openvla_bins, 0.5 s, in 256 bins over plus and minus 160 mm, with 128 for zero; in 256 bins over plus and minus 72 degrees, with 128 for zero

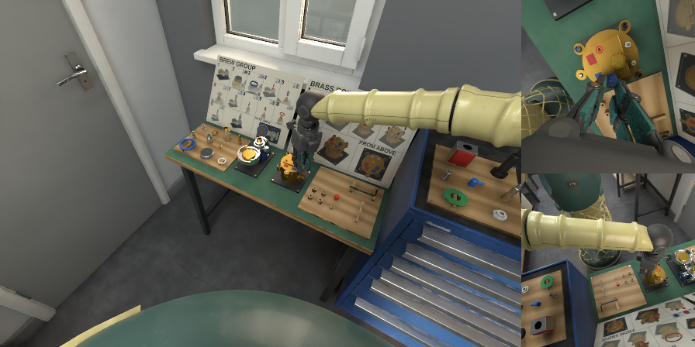R 143 -33 865, 0 67 74, 94 -26 23, 17. Camera 1471, 0 -67 -74

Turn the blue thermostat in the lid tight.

116 127 129 128 180 186 22
